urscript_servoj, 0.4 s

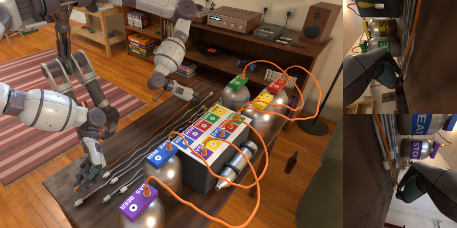R joints 101 50 -123 107 9 -95 68, 662 -423 44, 4 -84 -54, 100 0 7, 1, tips 20 43 153, 24 74 156, 9 56 78. L joints 96 41 -117 108 12 -106 69, 646 316 44, 2 84 -54, -100 -2 -7, 1, tips 20 -43 153, 24 -74 156, 9 -55 78. Torso joints 478. Base. Camera 1249 -584 781, -51 59 -63, 76 65 -1
servoj([1.7569, 0.8660, -2.1536, 1.8732, 0.1504, -1.6503, 1.1949]) # right
rq_move(252) # right
set_thumb([0.020, 0.043, 0.153]) # right
set_index([0.024, 0.074, 0.156]) # right
set_middle([0.009, 0.056, 0.078]) # right
servoj([1.6694, 0.7078, -2.0459, 1.8922, 0.2018, -1.8521, 1.1987]) # left
rq_move(253) # left
set_thumb([0.020, -0.043, 0.153]) # left
set_index([0.024, -0.074, 0.156]) # left
set_middle([0.009, -0.055, 0.078]) # left
set_torso([0.478])
set_base([0.000, 0.000, 0.0000])

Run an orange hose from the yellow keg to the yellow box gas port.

servoj([1.7996, 0.8822, -2.1086, 1.9603, 0.2120, -1.7267, 1.1849]) # right
rq_move(255) # right
set_thumb([0.021, 0.059, 0.148]) # right
set_index([0.026, 0.058, 0.151]) # right
set_middle([0.009, 0.055, 0.079]) # right
servoj([1.7246, 0.7466, -1.9923, 1.9746, 0.2650, -1.8874, 1.1784]) # left
rq_move(255) # left
set_thumb([0.024, -0.059, 0.148]) # left
set_index([0.027, -0.057, 0.151]) # left
set_middle([0.009, -0.055, 0.079]) # left
set_torso([0.480])
set_base([0.000, 0.000, 0.0001])
